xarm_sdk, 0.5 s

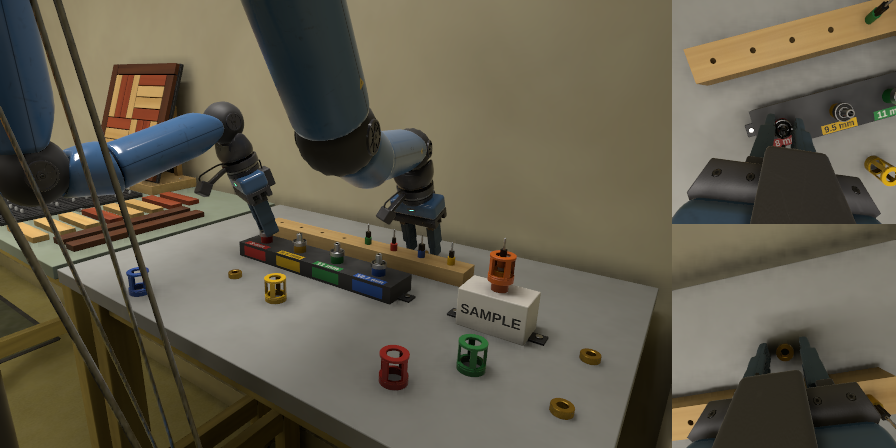R 657 -98 869, 34 0 -94, 0 -100 0, 43. L 464 155 912, 31 -14 -94, -42 -91 0, 27. Base. Camera -171 -516 1203, 75 59 -30, 61 -79 0
right.set_servo_cartesian([657.1, -98.1, 868.5, 180.0, -19.9, -0.1])
right.set_gripper_position(391)
left.set_servo_cartesian([463.8, 154.6, 912.3, 180.0, -20.0, -24.8])
left.set_gripper_position(240)
base.move(0.0, 0.0, 0.0)

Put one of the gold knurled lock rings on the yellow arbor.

right.set_servo_cartesian([657.5, -98.1, 869.0, 180.0, -19.9, -0.1])
right.set_gripper_position(2)
left.set_servo_cartesian([464.0, 154.6, 911.1, 180.0, -20.0, -24.8])
left.set_gripper_position(385)
base.move(0.1, 0.0, 0.0)
